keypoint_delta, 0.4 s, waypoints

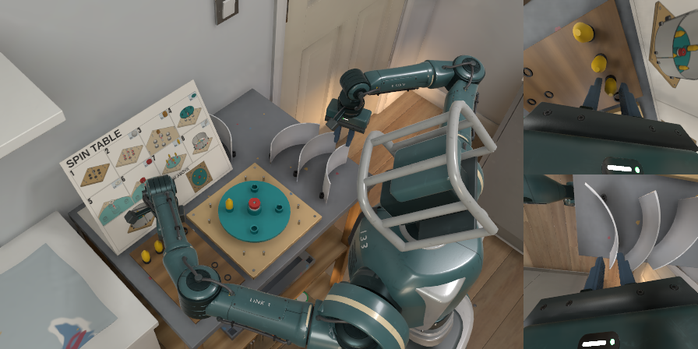R 249 1130 985, 0 100 0, -91 0 42, 24. L -217 1242 738, 0 100 0, -15 0 99, 31. Base. Camera 1282, 2 80 60, 100 -2 0

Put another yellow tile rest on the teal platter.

R500500500 L500500500504500469495500530 B500500500
